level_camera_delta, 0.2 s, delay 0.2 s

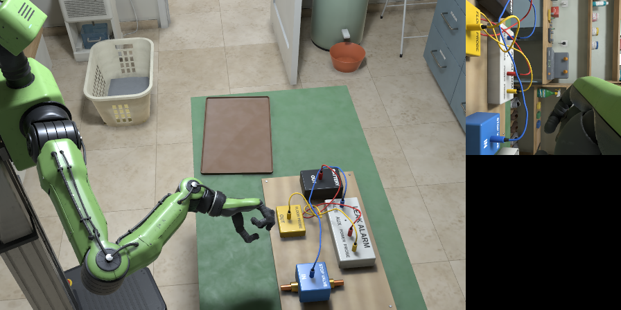R 44 1140 817, 54 59 -60, 80 -15 58, 12, tips 17 27 106, 17 67 108, 6 43 74, -10 40 66. Base. Camera 1336, -2 72 70, 100 3 0

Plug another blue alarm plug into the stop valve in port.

done
